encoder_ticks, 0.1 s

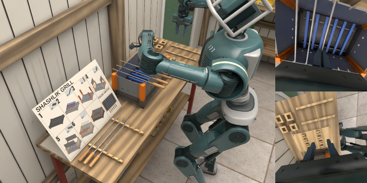R joints 105 89 -89 129 -79 102 -35, 308 -360 218, 0 0 -100, -97 24 0, 38. L joints 102 10 -103 89 102 -80 63, 438 -22 155, 0 0 -100, -24 -97 0, 4. Torso joints 356. Base. Camera 161 1125 1041, 20 -72 -67, -96 -28 0
3242,3057,1038,3514,1147,3214,1655,38,3212,2157,878,3062,3214,1140,2767,4,356,0,0,2048

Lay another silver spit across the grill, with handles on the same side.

3242,3057,1038,3514,1147,3214,1655,38,3206,2157,875,3063,3208,1145,2768,0,356,0,0,2048
